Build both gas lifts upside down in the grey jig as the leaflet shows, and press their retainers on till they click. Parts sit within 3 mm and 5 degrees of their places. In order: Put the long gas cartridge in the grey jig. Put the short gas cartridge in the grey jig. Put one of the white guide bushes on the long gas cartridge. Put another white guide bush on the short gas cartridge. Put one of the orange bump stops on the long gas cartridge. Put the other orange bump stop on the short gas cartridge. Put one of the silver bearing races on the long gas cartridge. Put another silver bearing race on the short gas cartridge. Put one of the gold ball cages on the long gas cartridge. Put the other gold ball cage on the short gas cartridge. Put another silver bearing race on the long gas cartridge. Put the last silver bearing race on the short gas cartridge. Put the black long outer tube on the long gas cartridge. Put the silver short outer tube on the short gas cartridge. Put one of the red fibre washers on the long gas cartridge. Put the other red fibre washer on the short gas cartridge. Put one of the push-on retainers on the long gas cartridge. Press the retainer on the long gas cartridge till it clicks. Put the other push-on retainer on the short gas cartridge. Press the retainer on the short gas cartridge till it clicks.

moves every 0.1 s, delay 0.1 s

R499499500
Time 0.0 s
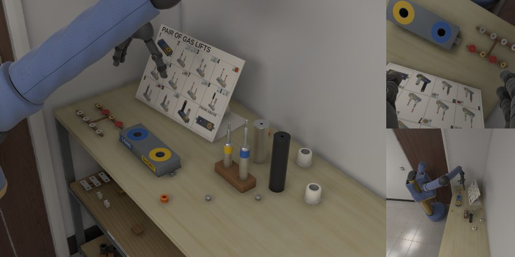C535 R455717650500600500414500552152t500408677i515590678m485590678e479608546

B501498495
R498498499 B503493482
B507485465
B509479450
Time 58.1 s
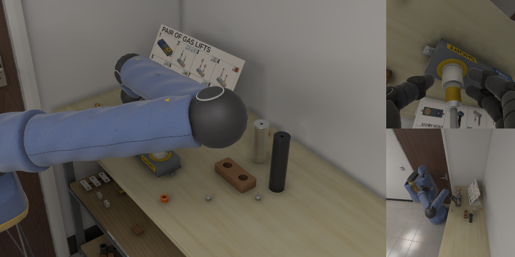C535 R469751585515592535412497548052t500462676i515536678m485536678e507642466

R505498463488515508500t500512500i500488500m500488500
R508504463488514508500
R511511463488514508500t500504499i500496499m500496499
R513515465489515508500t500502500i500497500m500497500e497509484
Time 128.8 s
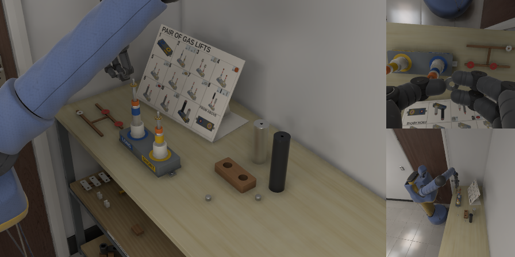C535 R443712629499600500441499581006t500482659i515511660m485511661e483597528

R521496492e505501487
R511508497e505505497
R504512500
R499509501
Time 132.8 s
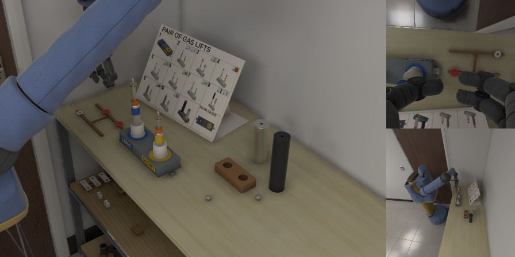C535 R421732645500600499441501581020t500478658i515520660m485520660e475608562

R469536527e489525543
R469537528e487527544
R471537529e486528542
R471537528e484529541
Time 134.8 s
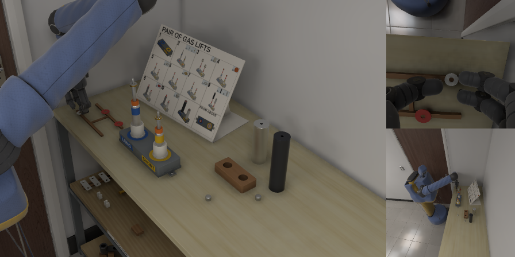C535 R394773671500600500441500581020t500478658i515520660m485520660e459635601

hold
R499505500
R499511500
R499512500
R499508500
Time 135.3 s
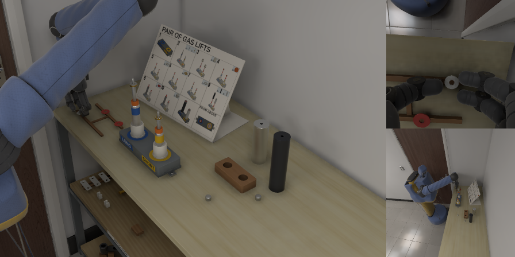C535 R394776671500600500441500581020t500478658i515520660m485520660e459638602

hold
hold
Rt500504501i500496500m500496500
Rt500505501i500495500m500495500
Ri500495500m500495500
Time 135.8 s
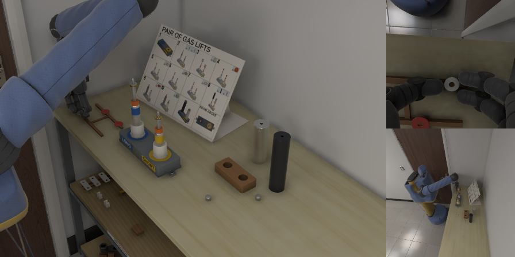C535 R394777671500600500441500581017t500480658i515519660m485519660e459638603

Rt500503501i500495500m500495500
R499501500t500503500i500495500m500495500
Rt500498500i500495500m500495500
Ri500495500m500495500
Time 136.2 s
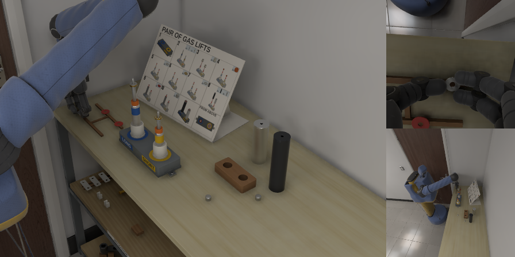C535 R394777671500600500441501581007t500483658i515513660m485513660e459638603

Ri500494500m500495500
Rt500501501i500499500m500500499
Rt500502500i500500499m500500499
hold
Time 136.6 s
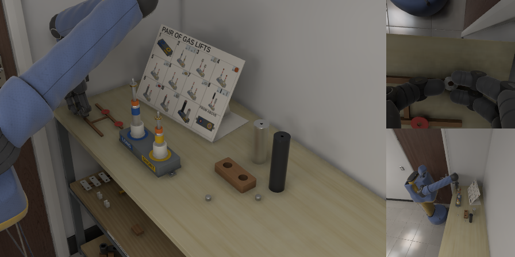C535 R394777671500600500441500581007t500481658i515511661m485510660e459638603

hold
hold
R499499500
R499496500
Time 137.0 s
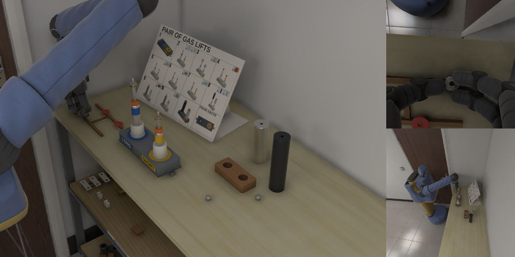C535 R394777671500600500441500581007t500482658i515512660m485511660e459638603

R499492499
R500488498t500502500e502492495
R504482492e506487489
R509477484e512483482
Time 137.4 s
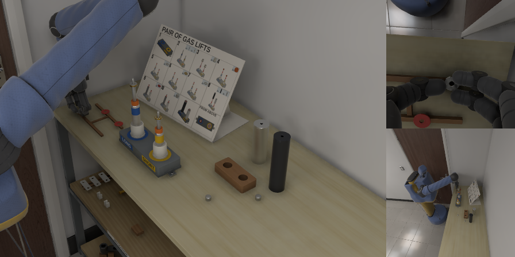C535 R394774671500600500441500581007t500482659i515512660m485511660e460635600

R516472474i500498500m500498500e520479472
R521468465e525476463
R524466460e527475457
R523467459e526476455
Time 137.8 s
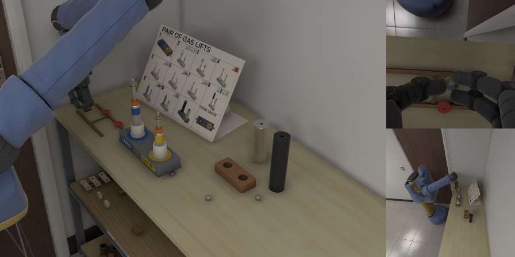C535 R402762659500600501441500581005t500483659i515511660m485510660e469625586

R523467458e524477454
R523468458e523478452
R524468458e521478450
R524468459e519479448
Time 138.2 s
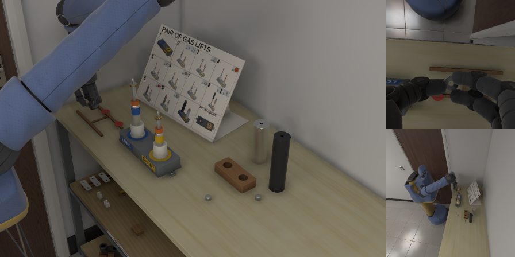C535 R412749641500600501441499581005t500483659i515511660m485510660e478615565

R527467460e518480445
R530467462e517483443
R533468465e515485443
R536470468e513487443
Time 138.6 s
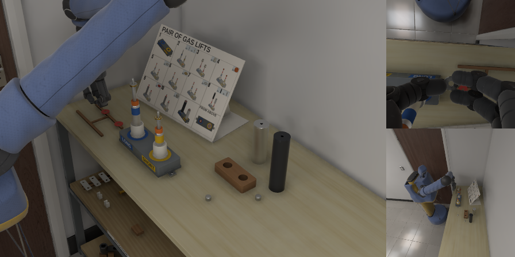C535 R424736625500600501441499581005t500483659i515511660m485510660e485607541

R539470470e511489443
R541471472e509492444
R543472474e507494446
R545475475e506496449
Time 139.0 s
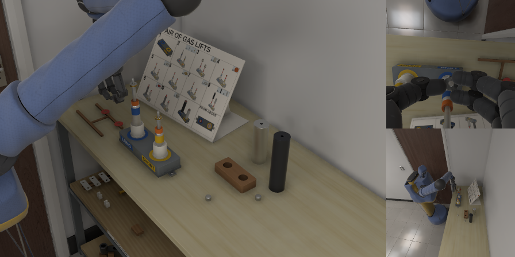C535 R440724612499600501441499581005t500483659i515511660m485510660e489603517

R546478475e506499451
R547483475e505502454
R545493477e506507462
R540503482e508510472
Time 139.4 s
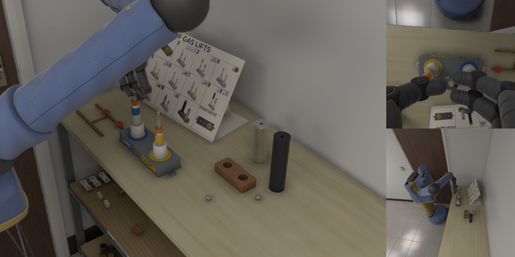C535 R460716601499600501441499581005t500483659i515511660m485510660e491604498

R531515489e510514485
R522522495e511515495
R512521499e509513501
R505515500e507509501
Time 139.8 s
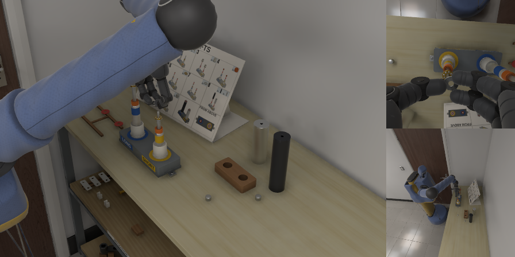C535 R472723597499600500441500581005t500483659i515511660m485510660e495609495

R500507500
R499501499
hold
hold
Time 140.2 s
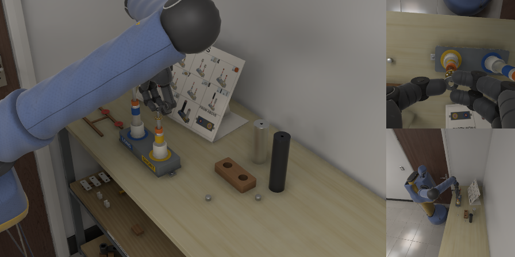C535 R473726597500600500441500581005t500483659i515511660m485510660e496610495

hold
hold
R498499501
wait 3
R497500501
R497503501
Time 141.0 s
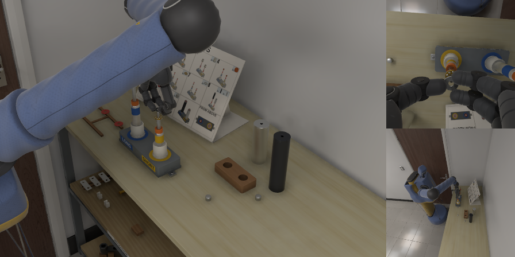C535 R473726597500600500441500581005t500483659i515511660m485510660e496610496

R497506501
R498507500
R498509500
R499510500
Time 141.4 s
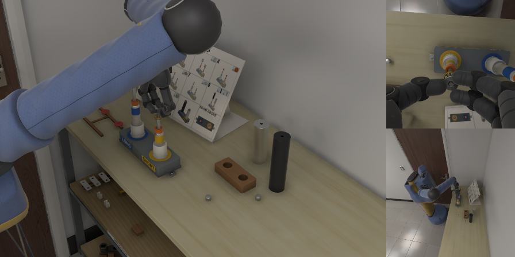C535 R472729597500600499441500581005t500483659i515511660m485510660e497612497

R499507500
hold
hold
hold
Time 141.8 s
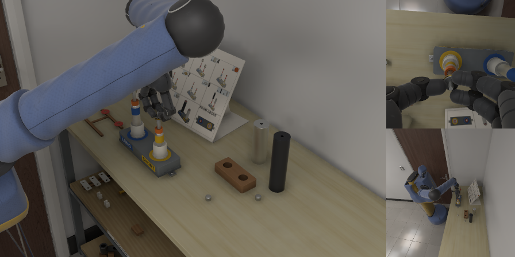C535 R472732597500600499441500581005t500483659i515511660m485510660e498613497

Rt500498502i500502502m500502502
Rt500486512i500519514m500519514
Rt500457522i500545522m500545522
Rt500437516i500560519m500561520
Rt500447505i500559512m500568509
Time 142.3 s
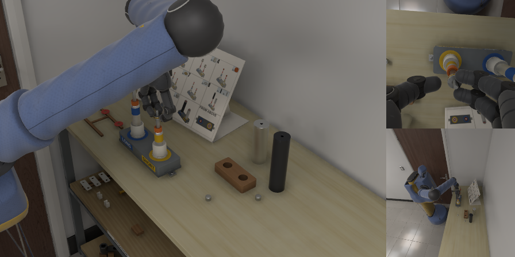C535 R472730597500600500441500581057t500455678i515534678m485534678e497613497

Rt500470497i500537497m500540496
Rt500488497i500521495m500521494
Rt500495499i500514496
Rt500496499
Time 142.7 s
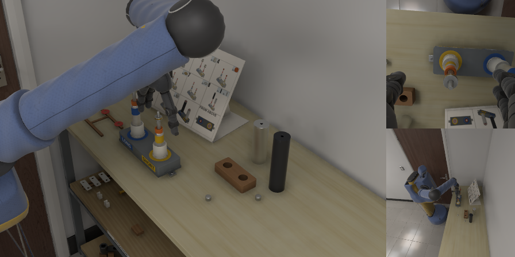C535 R472732597500600500441500581152t500412678i515585680m485588679e498613497

Rt500497499i500503499
Rt500497499
R498496501t500499500
R498486500
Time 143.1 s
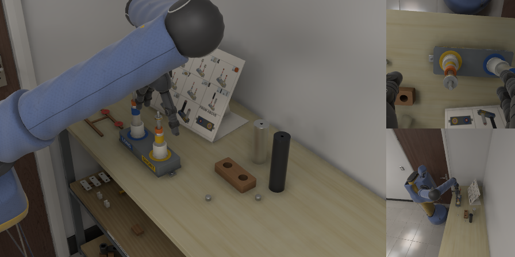C535 R472732597500600500441500581152t500408677i515590678m485590678e498613497

R499477500t500506500i500495500m500494500e494490492
R503475499t500512500i500488500m500488500e493489491
R510478497i500489500m500488500e495493489
R524480493t500509499i500490499m500489499e497497482
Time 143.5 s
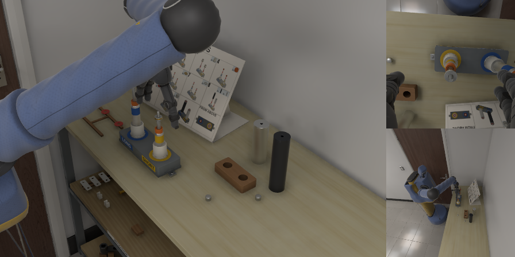C535 R473723597500600500441500581142t500417677i515581679m485581678e495608494

R538482489t500507500i500490500m500489500e499501478
R547488485t500507500i500489500m500488500e502505477
R551495485t500506500i500489500m500487500e503508480
R552499484t500507500i500489500m500488500e504509483
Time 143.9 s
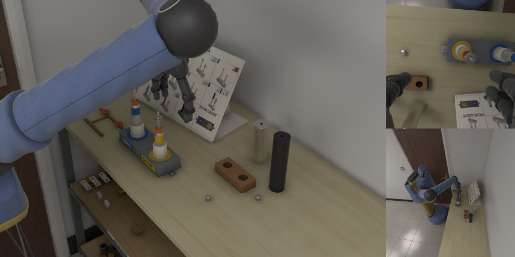C535 R490718592499600500441499581119t500426677i515568678m485567678e495609485

R552499484t500507500i500489500m500488500e504509485
R553499484t500508499i500489499m500488500e504508487
R553500483t500509499i500489499m500488500e503508489
R553499483500500498500t500509500i500488500m500489500e503508491
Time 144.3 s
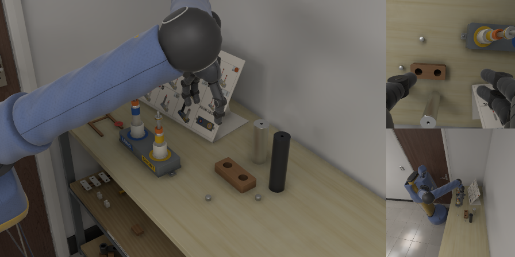C535 R513718585498600500441499581095t500436677i515555678m485552678e496613479

R552499483t500509500i500490500m500495500e503508493
R552499482t500510500i500495500m500496500e504507497
R553500482t500509500i500496500e504507500
R552500482t500501500i500499500m500499500e504506502
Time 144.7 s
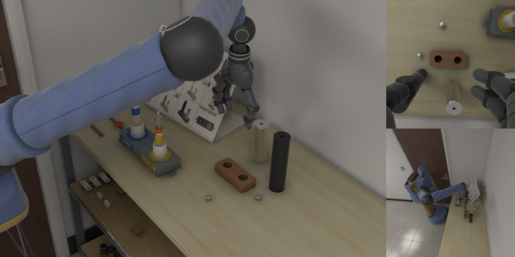C535 R535718577499600500441499581075t500447676i515545678m485544678e497615477

R551500482t500505500i500493500m500494500e505507505
R548500483t500505500i500499500m500499500e505506507
R542501486
R531501490t500502500i500501500m500500499
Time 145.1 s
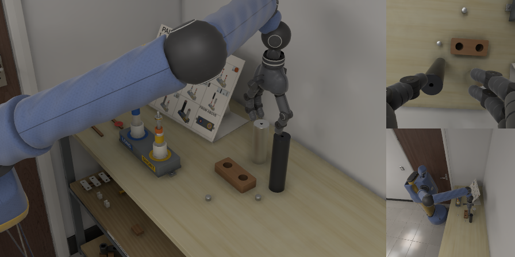C535 R556719570498600500441499581066t500453677i515541678m485541678e499617479

R519502495t500503500i500501500m500501500
R507507498t500502500
R500509500
R498506500
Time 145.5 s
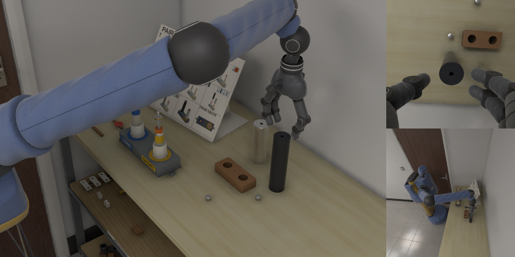C535 R563722567499600500441500581064t500455677i515542678m485542678e500619480

hold
hold
hold
hold
R498511501
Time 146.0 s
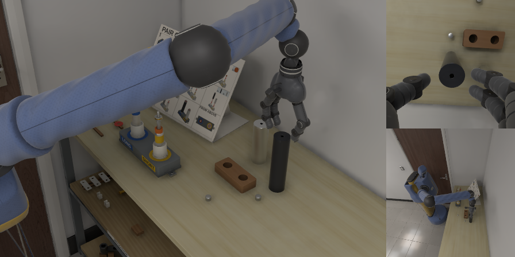C535 R563723567500600500441500581064t500455677i515542678m485542678e500619480

R497524501
R498534500e509517500
R498534499e508516499
R498525499
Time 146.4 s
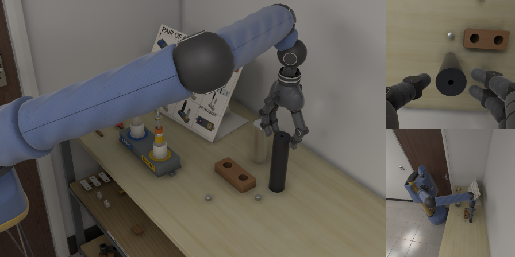C535 R563733568500600499441500581064t500455677i515542678m485542678e503625480

R498515500
R498505501
hold
hold
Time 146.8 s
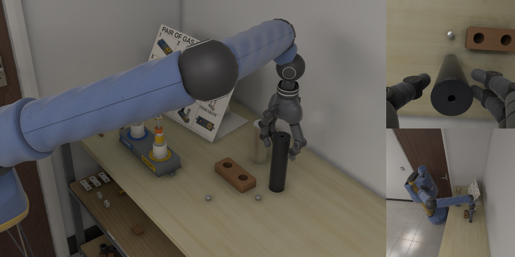C535 R563740567500600500441500581064t500455677i515542678m485542678e504627479

Rt500504500i500496500m500496500
Rt500505500m500495500
Rt500505500i500495500m500495500
Rt500505500i500495500m500495500
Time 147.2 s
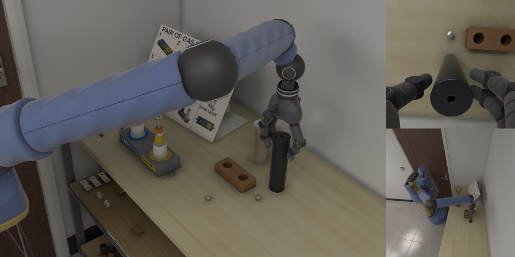C535 R563740567500600500441500581056t500460677i515539678m485538678e504627479

Rt500505500i500495500m500495500
Rt500505500i500495500m500495500
Rt500505500i500495500m500495500
Rt500505500i500496500m500495500
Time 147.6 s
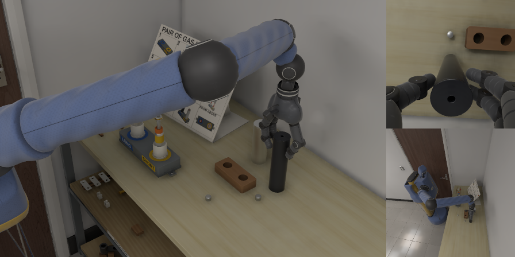C535 R563740567500600500441500581045t500465677i515533678m485532678e504627479

Rt500501500i500496500m500495500
Rt500502500i500499500m500499500
Rt500512497i500493498m500492498
Rt500522493i500485496m500485496
Rt500529489i500480494m500479493
Rt500527490i500480494
Rt500527490i500478494m500477493
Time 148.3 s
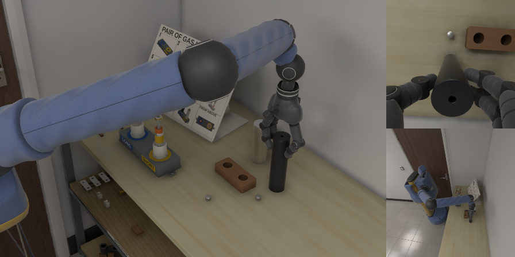C535 R563740567500600500441500581039t500469676i515531678m485531678e504627479

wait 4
R498497500
hold
hold
R498490500
R497481501
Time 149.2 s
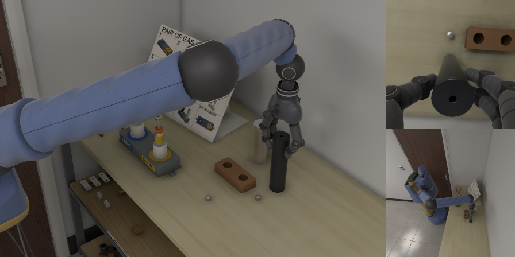C535 R563740567500600500441500581039t500469676i515530678m485530678e504627479

R491472505
R483467509
R472464515e492483504
R464463519e490481504
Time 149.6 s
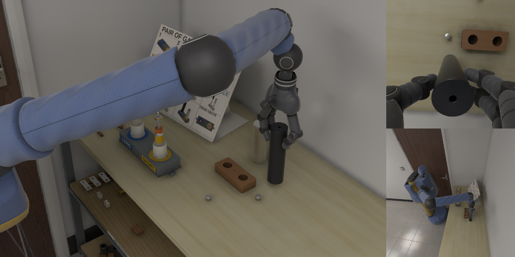C535 R559729570500600500441500581039t500469676i515530678m485530678e501621479

R459464522e491482506
R458467522e492485508
R457470523e492485509
R456471523e492485510
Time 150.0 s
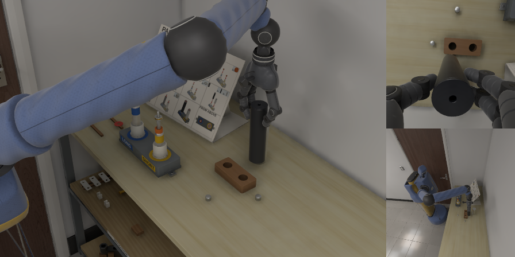C535 R542716579501600500441501581039t500469676i515530678m485530678e496613481

R455470524e491482512
R455470524e484473515
R455471524e482472516
R455471524e485478515
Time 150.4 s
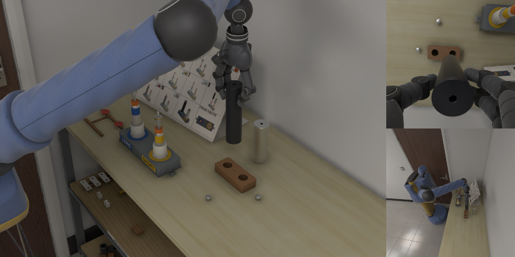C535 R524705589501600500441501581039t500469676i515530678m485530678e490602486

R455472523e489484514
R455472523e482477516
R455472523e477472518
R454471523e479475517
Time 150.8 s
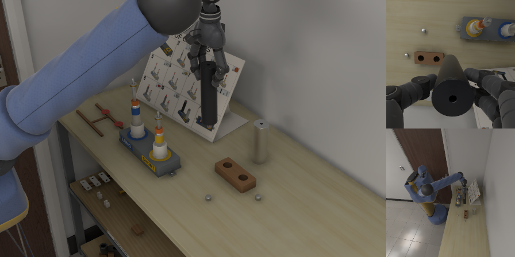C535 R506694598501600500441501581039t500469676i515530678m485530678e482592492

R453471523e484482516
R454473522e486486517
R454474523e486487518
R454474523e486487519
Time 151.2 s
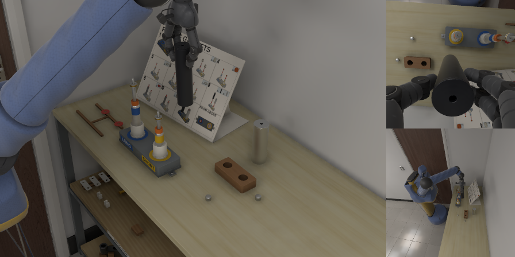C535 R487683608501600500441501581039t500469676i515530678m485530678e474584499

R453474523e485487520
R452475523e477481519
R452477523500500500500e470477519
R453478523e474481520
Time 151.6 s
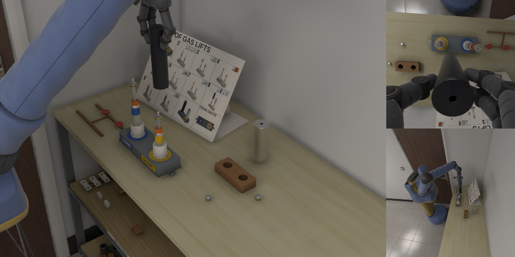C535 R468674617501600500441501581039t500469676i515530678m485530678e464575507

R458485520e485490519
R466493517e494497516
R478505511e503504512
R487516506e510509509
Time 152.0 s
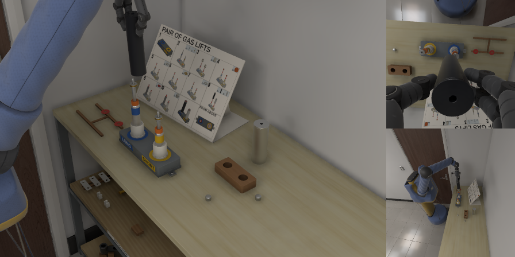C535 R452669625501600500441501581039t500469676i515530678m485530678e459572515

R494529502e517514507
R497538500
R498543500e531527509
R499543499e530527510
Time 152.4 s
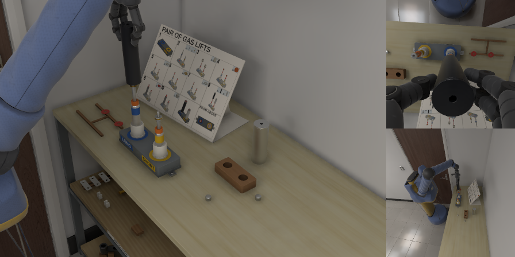C535 R451683626501600500441501581039t500469676i515530678m485530678e467580518

R499543499e525524509
R499543499i500478493e521522509
R498543499e520522510
R499541499e519522511
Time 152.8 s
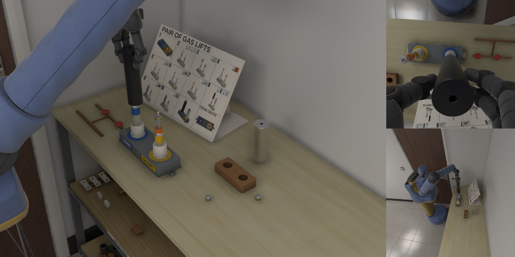C535 R451702626501600499441501581039t500469676i515530678m485530678e476589523

R499535500e515519509
R499526499e511515507
R498512499e507509503
R498502500e504504500
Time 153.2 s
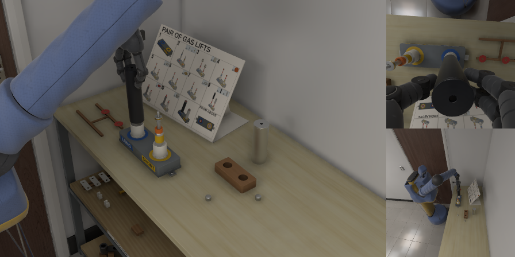C535 R451717626501600499441501581039t500469676i515530678m485530678e481595526

Re502501499
hold
hold
R499498500500500501500
